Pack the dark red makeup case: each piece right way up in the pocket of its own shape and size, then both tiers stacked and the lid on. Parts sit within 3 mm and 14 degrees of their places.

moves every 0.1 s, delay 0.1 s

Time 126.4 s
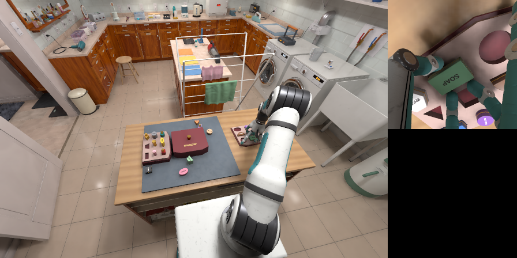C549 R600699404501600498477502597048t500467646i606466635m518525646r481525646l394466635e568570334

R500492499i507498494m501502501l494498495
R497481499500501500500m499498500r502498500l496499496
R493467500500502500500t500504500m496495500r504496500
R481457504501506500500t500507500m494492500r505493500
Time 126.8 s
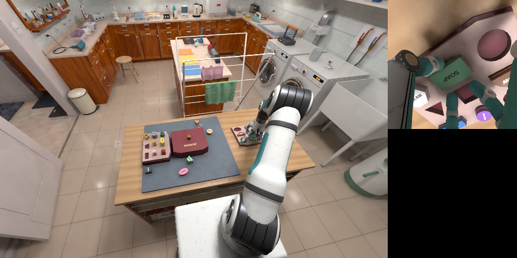C549 R599694404501600498478502597046t500469647i612464630m518525647r482524647l388464630e566566331

R465455507500511500500t500510500m493491500r506491500
R451463510500515500500t500506500m497496500r503496500
R442477512500518500500t500506500m497496500r503496500
R439489513500519500500t500505498i499500501m498496498r503497498l501500501
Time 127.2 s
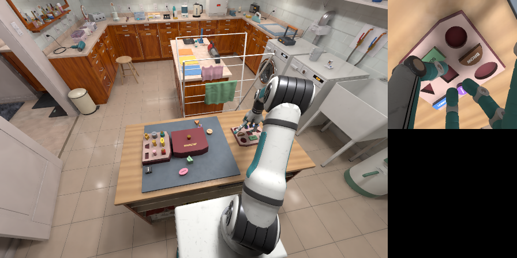C549 R580677409501600499499501600026t500479647i613464629m512517647r487517647l387464629e555557328

R439496513500519500500t500502500i499500500m499498500r501499500l500499500
R439499513500519501500r501499500
R439499513501519501500i501500499
R439499513501519500500i502499498
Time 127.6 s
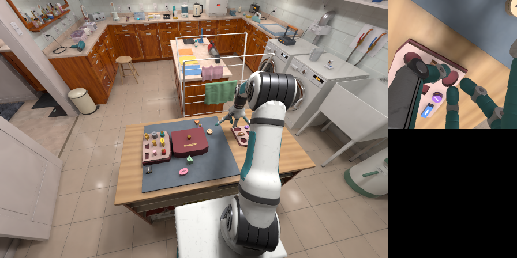C549 R557676414501600499524501597022t500481647i610465632m511515647r489516647l387463629e544557330

R439499513501520500500i502499498l500501500
R439500513501520501500i504499496
R440500513501520501500
R443499512500519501500
